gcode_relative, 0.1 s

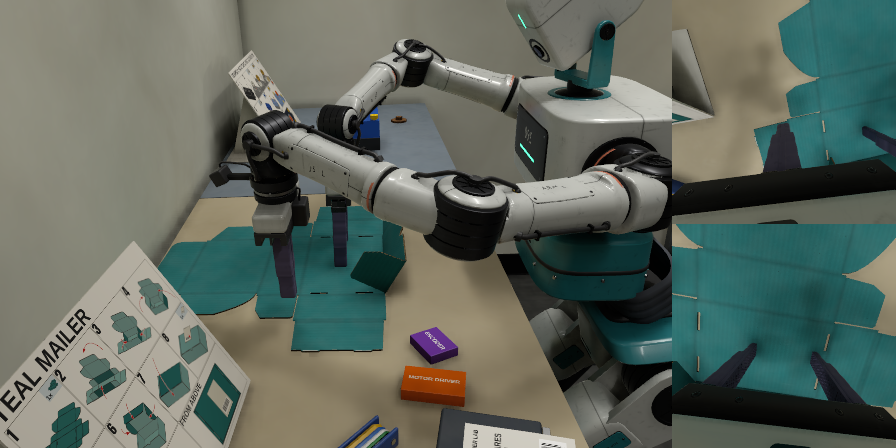R 492 -31 815, 2 0 -100, 1 -100 0, 100. L 564 220 871, -2 -7 -100, -6 -100 7, 0. Base. Camera 424 1029 1358, 7 -91 -42, -100 -5 -5

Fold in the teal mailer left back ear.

T1 G91 G1 X0.0 Y0.0 Z0.0 A0.0 B0.0 C0.0 S100.0
T2 G91 G1 X10.9 Y-0.8 Z-11.5 A1.4 B0.2 C-1.4 S0.0
